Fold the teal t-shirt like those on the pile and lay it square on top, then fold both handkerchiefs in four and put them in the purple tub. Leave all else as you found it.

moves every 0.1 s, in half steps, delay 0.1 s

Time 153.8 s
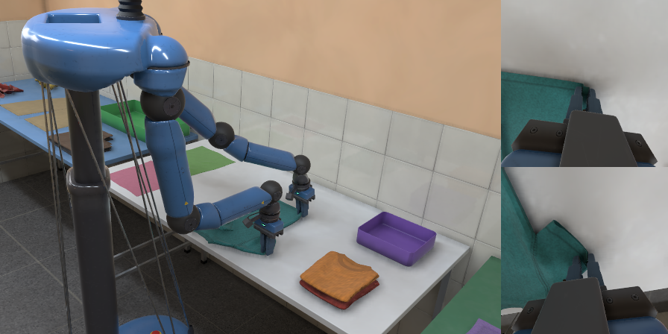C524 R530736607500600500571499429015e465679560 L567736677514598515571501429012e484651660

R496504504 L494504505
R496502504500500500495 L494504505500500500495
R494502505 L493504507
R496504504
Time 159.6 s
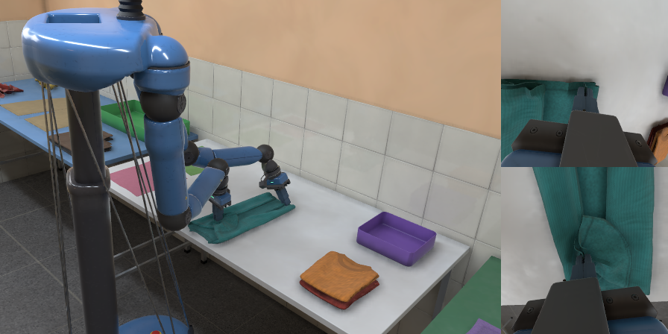C524 R484731652500598521570515430003e458679564 L551733692545589492565461435003e451672667

hold
hold
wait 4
R500500500500500500519 L500498497500500500517
hold
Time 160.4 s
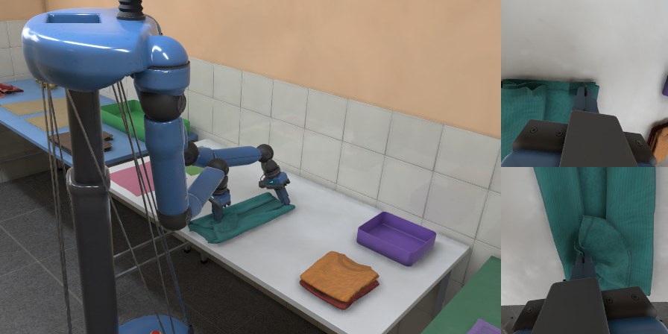C524 R483732652500598521570515430003e458679564 L551733692545589492565461435003e451673667

L500500500
hold
hold
hold
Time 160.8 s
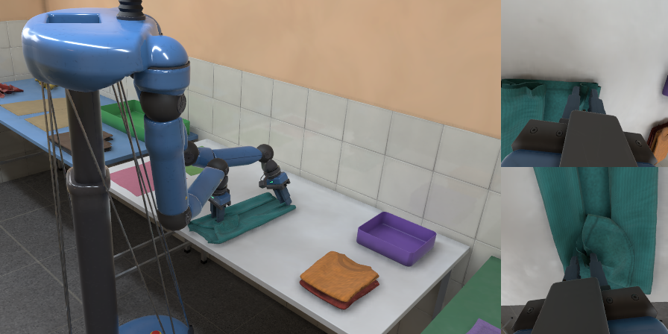C524 R483732652500598521570515430022e458679564 L551733692545589492565461435020e451672667

R497500500
R493498507 L494496505
R487496512503498503500 L487494512
R481494520505498506500 L479490519
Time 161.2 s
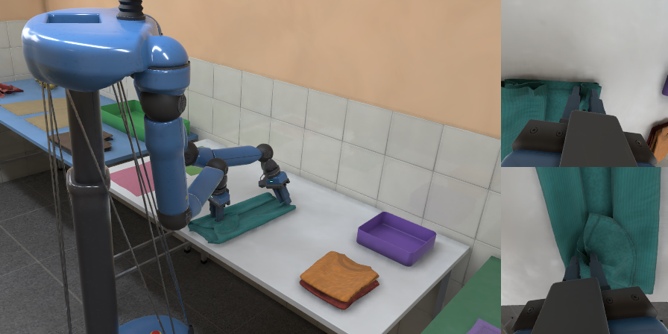C524 R482731653500598521570516430022e458679564 L550732693545589492565461435020e451673667

R475492526508500509503 L470484524500500497504
R481484520510502508500 L468478524501500499500
R491478508510502502506 L471472521504500502507
R497472500509500498500 L474466516507498502500
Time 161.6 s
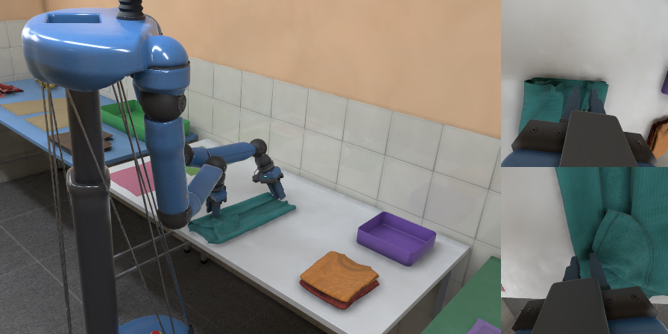C524 R478729657495596527569523431022e458679565 L544728698546589493565461435020e446674667

R500466494507502496500 L473464511508498500510
R500462492507502493500 L473464509508498500500
R502464490507502493503 L471466507508498500500
R505468488506506495500 L467468508510500502500
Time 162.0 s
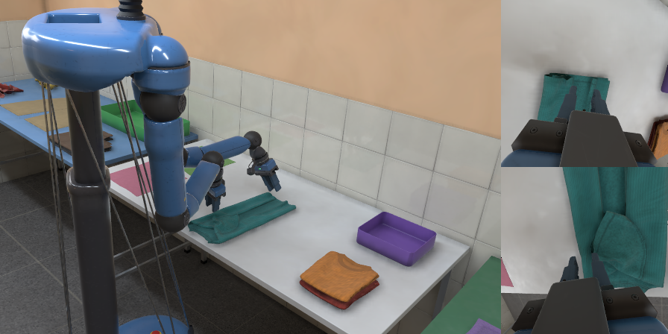C524 R478722656498595532569525432028e456679562 L539721700545589498566465434030e441676665

R508470485503508494500 L464470508512504505500
R509474481503510494500 L463472509512508505500
R512476478505510493500 L461476508512508505503
R514478474503510492500 L460478506514508506500
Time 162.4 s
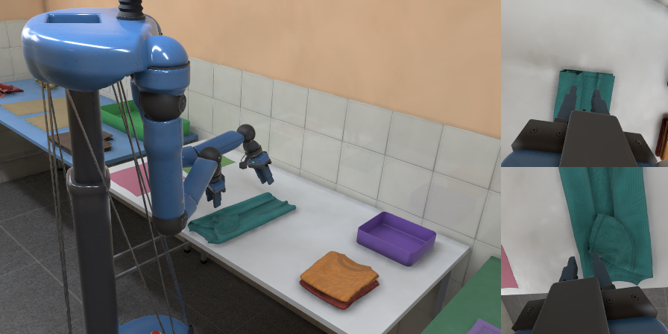C524 R480715652505593536566524428031e455680558 L530714702543590505564473428030e436678663

R516478472502510493504 L459478505514508506505
R517482468503510494500 L457480506512506505500
R520482468503510494505 L457484506512506505500
R519486470503508494500 L462486505510506505500
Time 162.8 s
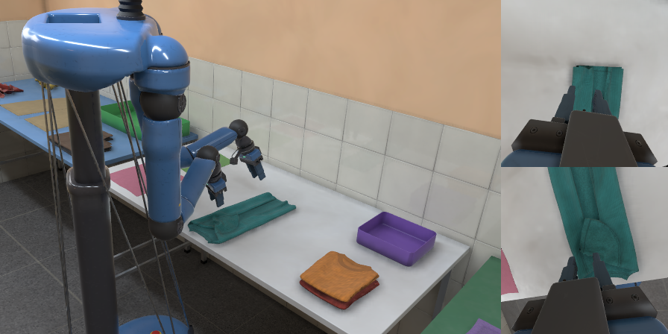C524 R484711646513592538561523424036e453680552 L520709704540591512561484423035e430679660

R517490474502508496500 L467488503508506503500
R514494479502506496500 L474494502506504503500
R511496485 L483496502506502503500
R505498490500502500500 L490498501
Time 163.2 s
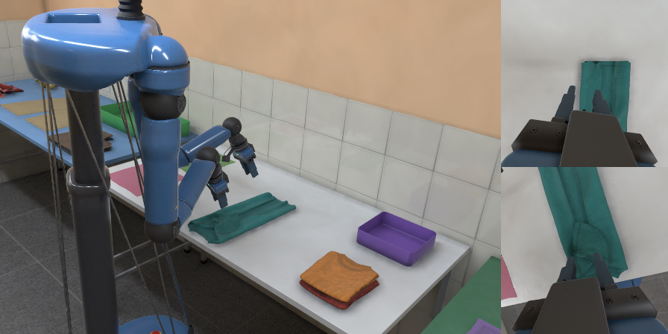C524 R487708641517591539558522422036e452680547 L514707704538591516559490420035e426680658

R500498497500502500500
hold
hold
hold
B500498506
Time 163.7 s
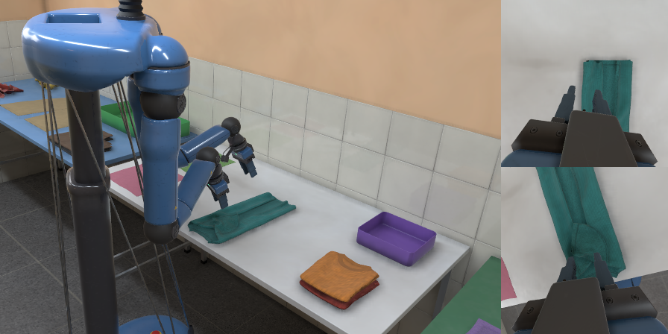C524 R487708640518591539557522421036e451680546 L513707704537591517559491419035e425680657

B501495519
B503491535
R501500499 B504488548
B505485558
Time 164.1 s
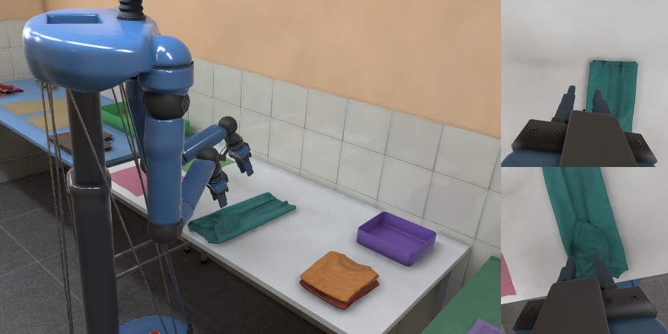C524 R486708641516591539561522424036e455680546 L509707707537591518562491422035e423680656

B505484565
B506483569
B506483568
B505484564
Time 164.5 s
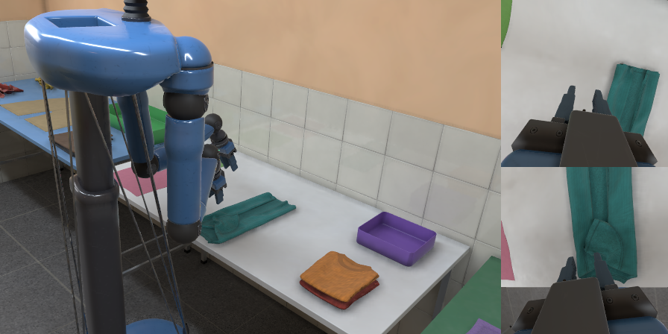C524 R481708649508591542575522438036e469680549 L489707718532591526577491437035e415680651

B504487555
B503490544
B502493530
B501497514
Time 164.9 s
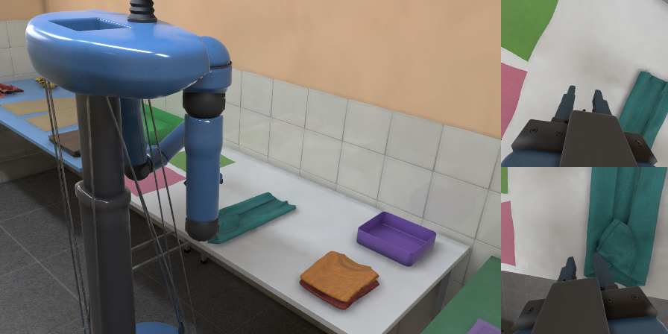C524 R475708654500591542585522452036e480680554 L471707723527591531587491451035e410680645

hold
hold
hold
hold
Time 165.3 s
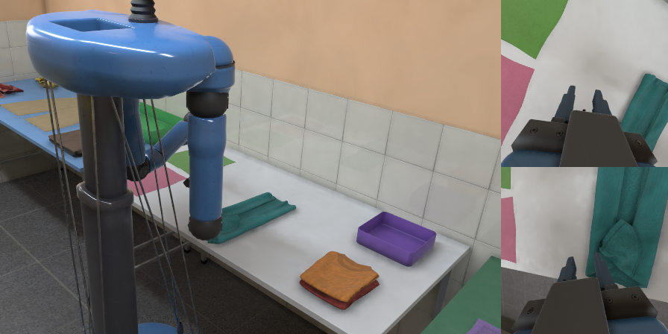C524 R473708655499591542586522454036e482680555 L468707724526591532588491453035e409680644

R505500493499498499500 L498500489501504501500
R508500488497494497500 L496500477501510504500
R511500479495490494500 L495500464503516506500
R514500474492486491500 L494500454504522507503
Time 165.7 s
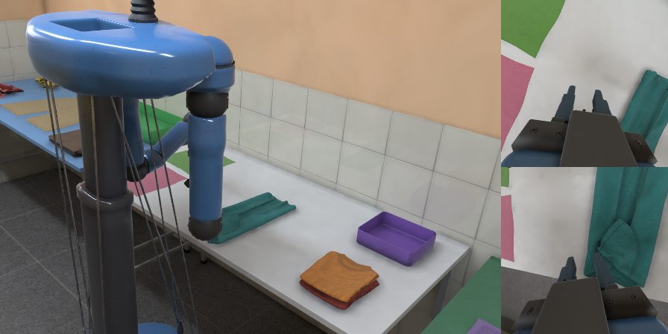C524 R474708654499591541587521456036e482680554 L468707722526591531586492450035e408680642

R519502467491484490500 L490500441505528509500
R522502464492482488503 L488502433505530512500
R520504463491480487500 L488504433505532512500
R520504463488480487500 L489504434505534512500
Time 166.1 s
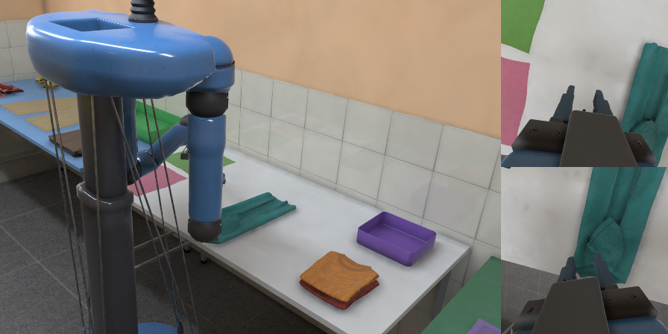C524 R478709647502593536593512466036e482679550 L466707709526592529575500434038e402680634

R522504464488480487500 L491504436505534512500
R520504468489480488504 L492504437505532512500
R517506468489480488500 L492504440505532512503
R516506470488482487500 L492506440504534513500
